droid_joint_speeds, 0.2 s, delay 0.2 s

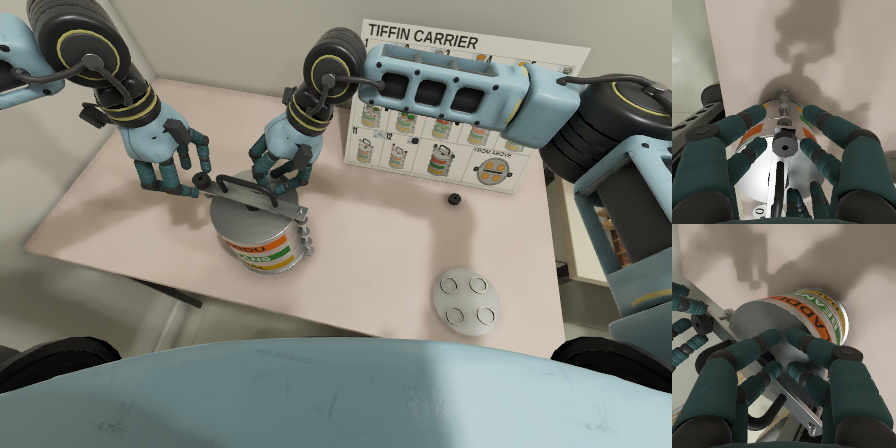R joints 82 17 -85 95 -82 65 -29, 406 112 175, -12 51 -85, 20 -83 -52, 4, tips 19 -10 131, 19 10 131, -19 11 131, -19 -10 132. L joints 111 67 -107 123 -82 87 43, 398 245 194, 0 0 -100, 98 -20 0, 33, tips 19 25 131, 19 -24 131, -19 -25 131, -19 24 131. Torso joints 676. Base. Head 0 63. Camera 115 1 576, 45 0 -89, 0 -100 0

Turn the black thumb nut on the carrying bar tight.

[0.00, 0.00, 0.00, 0.00, 0.00, 0.00, 0.00, 0.90, 0.000, 0.000, 0.000, 0.000, 0.000, 0.000, 0.000, 0.000, 0.000, 0.000, 0.000, 0.000, -0.04, 0.02, 0.06, 0.10, -0.01, 0.02, 1.46, 0.82, 0.000, -0.012, 0.000, 0.000, 0.000, 0.000, 0.000, 0.008, 0.000, 0.000, -0.007, 0.000, 0.000, 0.000, 0.000, 0.00, 0.00, 0.00]
